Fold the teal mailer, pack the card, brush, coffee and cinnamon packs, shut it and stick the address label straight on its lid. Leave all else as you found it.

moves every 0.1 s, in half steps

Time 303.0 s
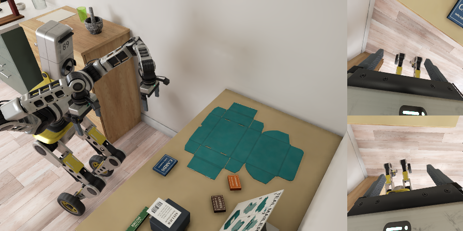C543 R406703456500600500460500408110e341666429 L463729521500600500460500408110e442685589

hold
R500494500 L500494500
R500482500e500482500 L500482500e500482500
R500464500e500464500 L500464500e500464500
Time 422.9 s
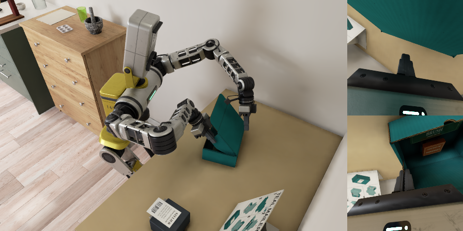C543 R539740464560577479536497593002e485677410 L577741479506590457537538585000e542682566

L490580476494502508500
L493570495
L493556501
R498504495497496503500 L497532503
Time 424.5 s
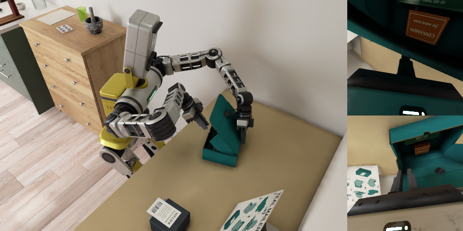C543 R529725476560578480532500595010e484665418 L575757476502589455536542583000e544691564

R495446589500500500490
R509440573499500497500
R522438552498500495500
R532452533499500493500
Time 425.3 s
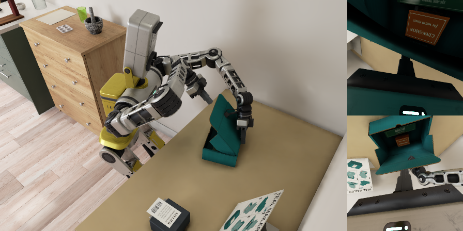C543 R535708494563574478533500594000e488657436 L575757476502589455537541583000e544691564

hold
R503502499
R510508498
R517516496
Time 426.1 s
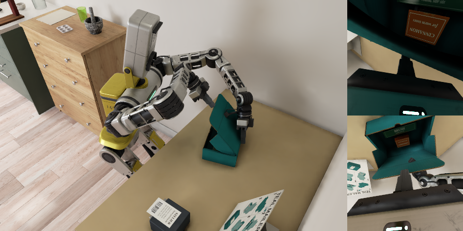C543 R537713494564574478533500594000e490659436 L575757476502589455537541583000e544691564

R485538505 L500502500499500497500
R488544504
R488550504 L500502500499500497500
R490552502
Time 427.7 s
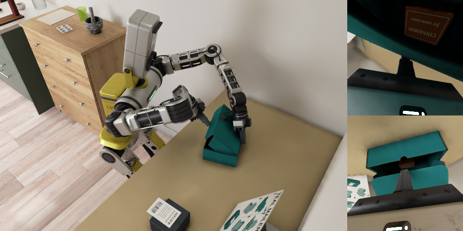C543 R535744494563574478532500595000e500672441 L576757475516585450544539581000e543687566

R516514492 L502510496497498492500e499498502
R510504496
hold
L499508497
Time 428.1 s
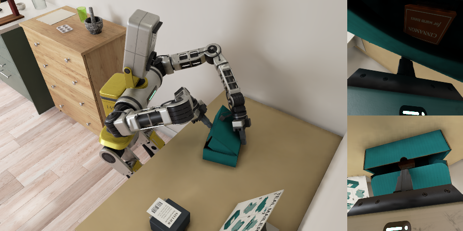C543 R537745494563574478532500595000e500673441 L576758475518584449545539581000e543687566

hold
R506506496 L502510496496500494500
R508512497 L505510493494500489500
R510514498 L507510494495500487500
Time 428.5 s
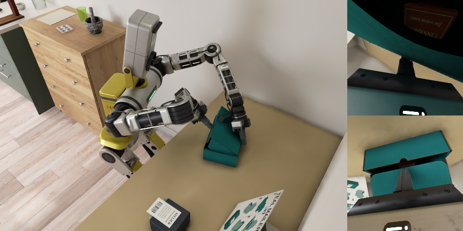C543 R538747494563574478532500595000e501673441 L577758474522582448547538580000e543686566

R507512499 L507512494495500485500
R503510499 L506514496495498485500
R498504499 L506514496494500484500
R483490499 L504512495492500484500e503510503
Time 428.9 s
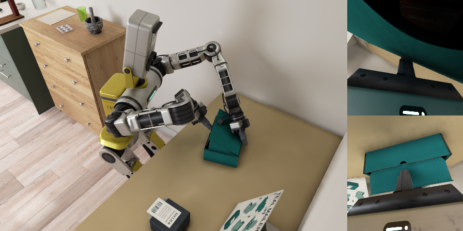C543 R537748494563574478533500595000e501674442 L578758474531577445551535578000e542683565

R470478500 L505512493492500482500e507530514
R461472501 L505512493491500479500e510544517
R461474501 L508512492490500478500e509548519
R476482501 L508510492491500479500
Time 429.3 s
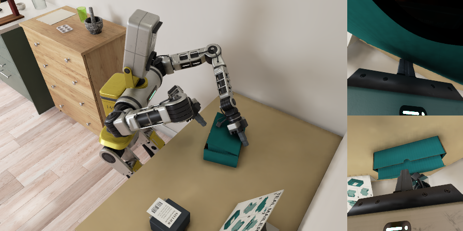C543 R529742494564574478533500595000e499670441 L579758473541570441556532577000e543688569

L509510493491500479500
L508510492491500479500
L508508492491498481500
hold
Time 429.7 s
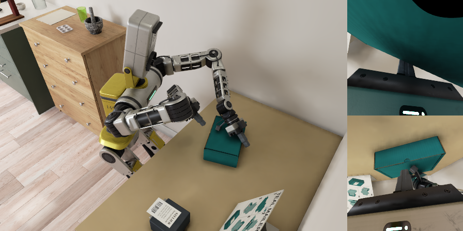C543 R529742494563574478533500595000e499670441 L580758472550561438559528575000e544696571

L503504497
L505492498501500503500
L505478498501500507500
L505476498500500504500
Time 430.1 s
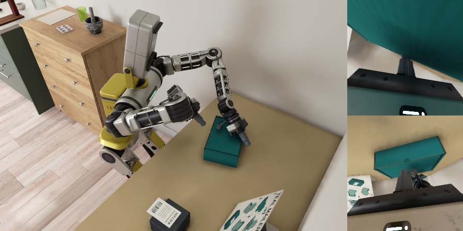C543 R529742494563574478533500594000e499670441 L581755471548563439558529576000e544694571

hold
hold
hold
R500466500 L492458510499500502500e492460510
R499438502 L479418524e481428529
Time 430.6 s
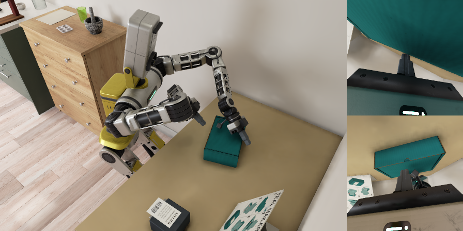C543 R529740494563574478533500595000e498669441 L580752472547563439558530576000e543690572

R497452501 L461410547500502506500
R500484500 L446432568500504511500
L439440579500504511500
R500500500 L433438578499504508500e450464594
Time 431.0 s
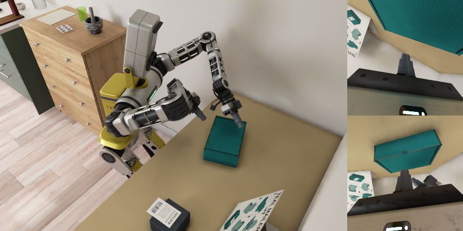C543 R529733494563574478533500595000e496666439 L570735485543565437558533574000e536678587

L432438576501504509500e443468589
L432438574502504510500e439476583
L430436568507502509500
L427434565510502506500
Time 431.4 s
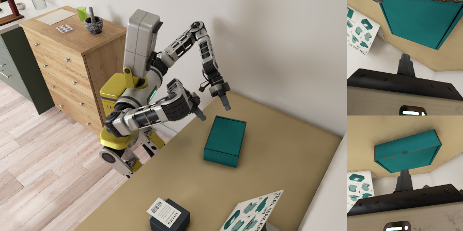C543 R529734494563574478533500595000e496666439 L555721501538568437557536574000e523672605

L426432562513500505500
L425430560516498504500
L422430556518498503500
L420430556520498504500
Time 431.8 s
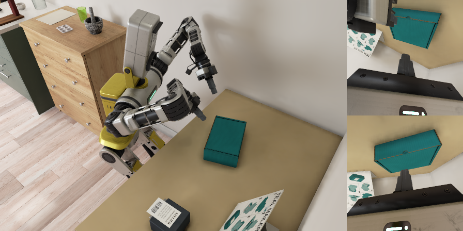C543 R529734494563574478533500595000e496666439 L539707513536575445556529577000e513671615

L420432556522498509500e478490510
L418434557525498513500e494492500
L417436559526498515500e499486491
L418442557526500515500e499480487
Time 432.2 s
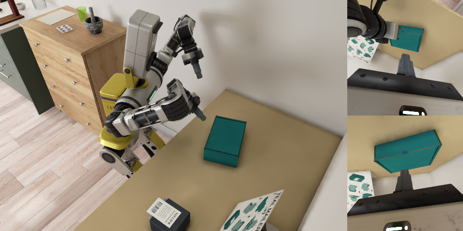C543 R529734494563574478533500595000e496666439 L522692526531586459553520583000e509668616

L448464537517500511500e500484489
L481486514507500505500
hold
hold
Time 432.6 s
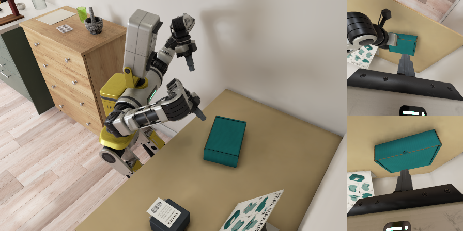C543 R529734494563574478533500594000e496666439 L515688531527590466552516584000e509666615

B499500499
B497500493
B492500481
L501500498 B486500466
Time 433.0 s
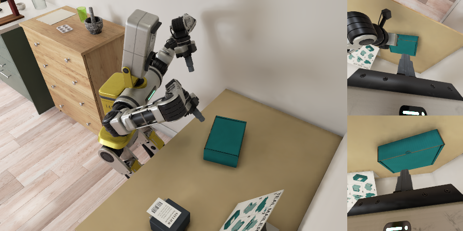C543 R526734492562574476536500593000e493666438 L514688528525590465555516582000e510666614

B481501453
B477501443
R498500499 B473502434
L498500499 B471502428
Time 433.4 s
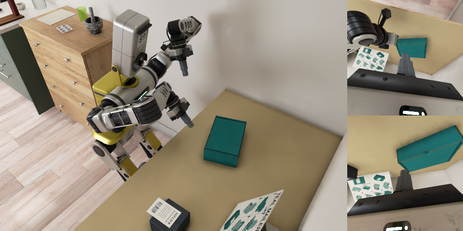C543 R510734481557574465552500585000e471666435 L505688519519590461569516571000e517666605

B470502425
R501500498 B470502425
B471502427
B473502433
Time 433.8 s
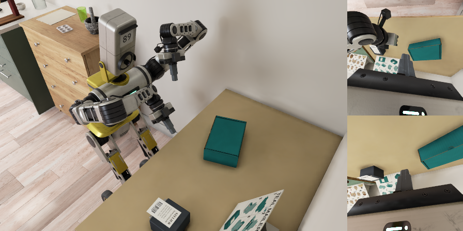C543 R489734471548574453570500572000e440666435 L493688510510590458583516554000e523666591

B476501441
R502500501 B480501451
B485501463
R502500501 B491501477
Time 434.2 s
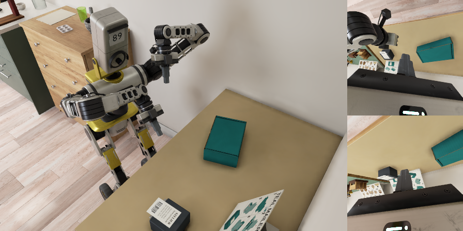C543 R476733469541574447579500562000e420666440 L484688507504590457589516542000e526666581

L502500501 B497500491
R502500501 L502500501
hold
hold
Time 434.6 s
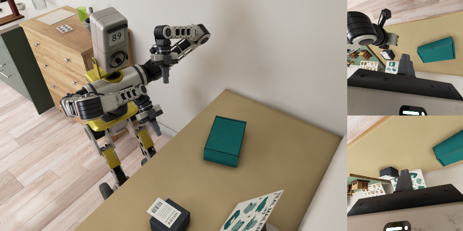C543 R476733468541574447579500561000e418666440 L484688506504590457589516542000e526666580

hold
hold
R488512450513504479500
R474524402528508460513
R464530383535510452500
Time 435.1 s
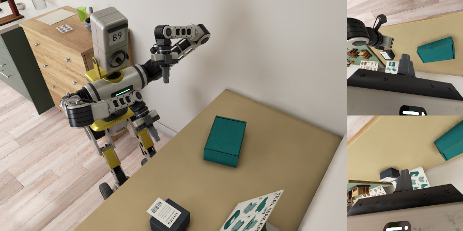C543 R473736458550572453580483558000e406670430 L484688506503590457589517542000e526667580

R466526388537510453526
R469524392536508454500e309590449
R466524388536508456500e310586483
R465524386539508458500e328580513
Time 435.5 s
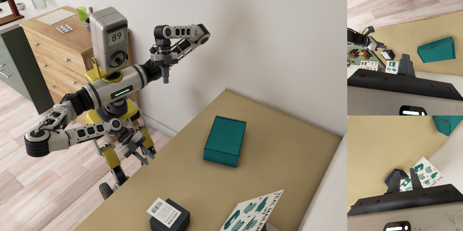C543 R466741435571563468570443542026e367689418 L484688506503590457589516541000e526667580

R464524383542506457500e350572533
R465524381542504457500e389552538
R463524385543504459500e430524532
R471518399540502462500
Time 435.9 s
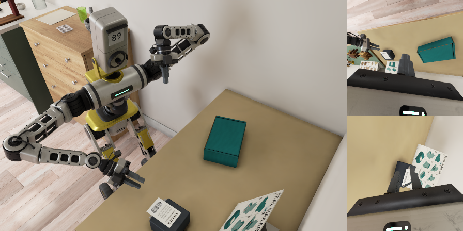C543 R459747410586547482550415517026e342700424 L484688506504590457590516541000e526666580

R480514412534502466500
R493514423526500474500
R520526448518500484500e549502477
R544534473510500491500e554530475
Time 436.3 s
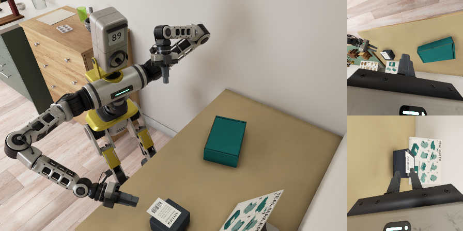C543 R458751393594532490532405499026e349696422 L484688506504590457589516542000e526666580

R536524491e537528483
R515506500e513512495
Re500502500
hold
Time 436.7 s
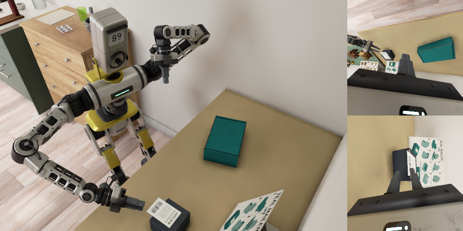C543 R462755392595531490531405497026e353699420 L484688506504590457590516542000e526667580

hold
R500500500
hold
R501500498
hold
R501500498
hold
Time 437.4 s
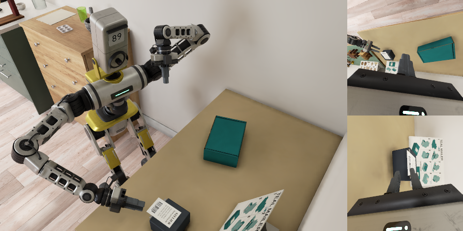C543 R462755392595531490531405497026e353699420 L484688506504590457589516542000e526667580

hold
R504500500
R520502500500498500500
R538504498500498500497
R546502500
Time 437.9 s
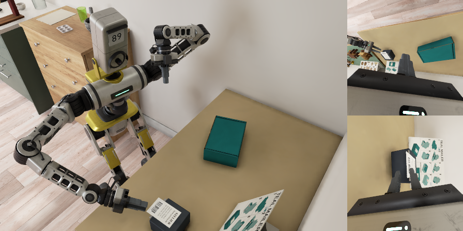C543 R466755392595531491531405497023e357699418 L484688506504590457589516542000e526667580

R540500497
R523498497
hold
hold
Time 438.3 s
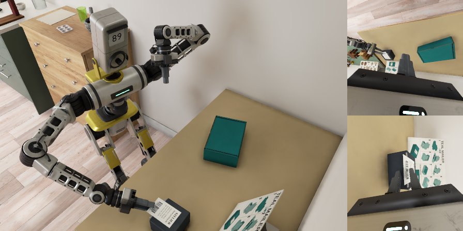C543 R472755391595531491531405497023e362700417 L484688506504590457589516542000e526667580

R500500500500500500477
hold
hold
hold
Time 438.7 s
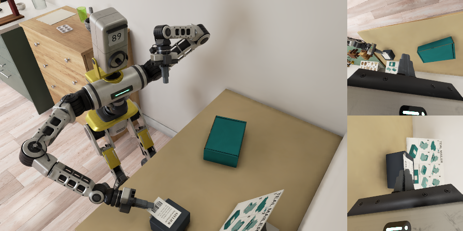C543 R472754391595530491529404497002e362700417 L484688506504590457590516541000e526667580

hold
hold
R498496499
R497482501
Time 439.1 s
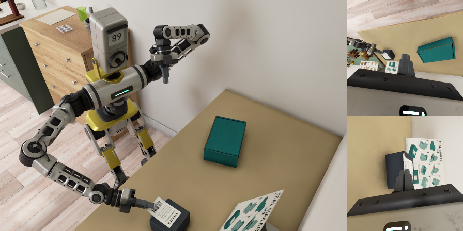C543 R472753391595529491529404496000e361700417 L484688506504590457589516542000e526667580

R494468504
R491454507
R492442510
R496440514
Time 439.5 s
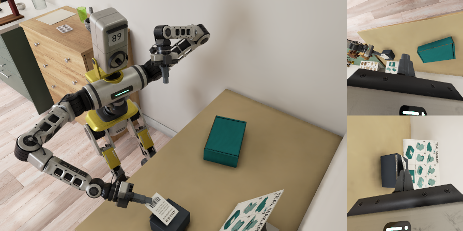C543 R471744392595531491531405497000e359693419 L484688506504590457589516542000e526667580

R510446528499498502500
R526458546499496502500
R550474566500494500500
R567486584500492500500
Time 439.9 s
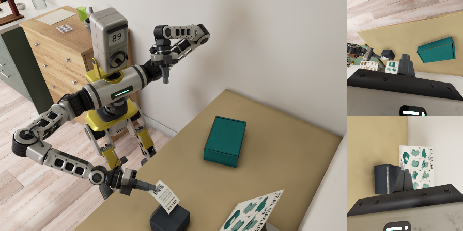C543 R476734402595531493531405498000e359690419 L484688506504590457589516542000e526667580

R574494594499490502500e534576482
R576494594500490500500e553570483
R579490596501492498500e568560487 Le500498500
R579492596500492500500
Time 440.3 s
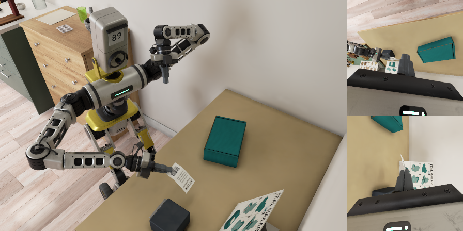C543 R492733422595532500532405500000e369705416 L484688506504590457589516542000e526666580

R579492596500492500500
R579494596500490500500e594528504
R579494596500490500500e595524511
R578494598500490500500e598520519
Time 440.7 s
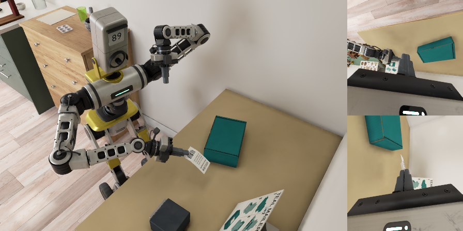C543 R510732443594533506533405502000e389712417 L484688506504590457590516542000e526666580

R578494598501492498500e600516526
R579494596501492498500e602512536
R579494596501492498500e599510543
R577494595500490500500e596506551
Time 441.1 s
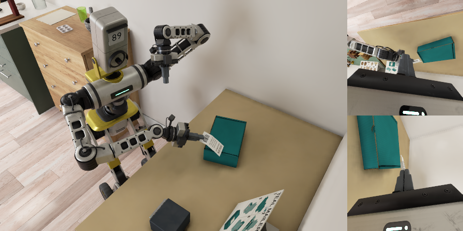C543 R527730464594532512531405504000e411715424 L484688506504590457589516542000e526666580

R577496597500490500500e593502558
R574498592499492497500e583498561
R554520568499494497500
R530540538
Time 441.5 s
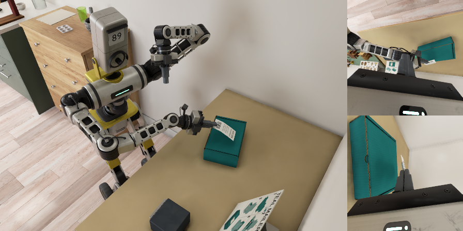C543 R542731483593531518531405506000e428716436 L484688506504590457589516542000e526666580

R512532514
R503512503
hold
hold
